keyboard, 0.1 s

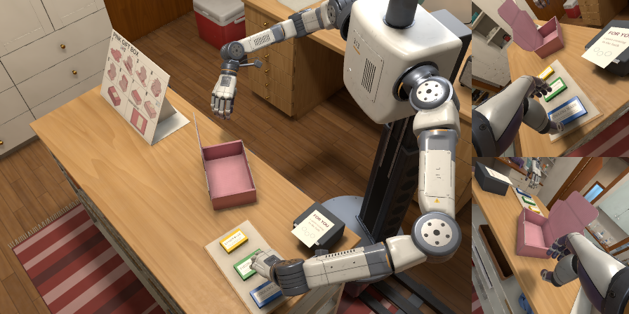R -107 1116 1146, -7 97 -25, -25 -26 -93, 34, tips 15 23 124, 21 71 125, 4 72 125, -12 72 122, -27 74 109. L 23 1145 524, 0 100 0, 52 0 -86, 74, tips 15 -2 124, 21 -91 125, 4 -92 125, -12 -92 122, -28 -94 108. Base. Camera 2092, -6 77 64, 100 7 0

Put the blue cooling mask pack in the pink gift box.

R> x1 L> f1 x1 ring 0 2 0 little 0 2 1
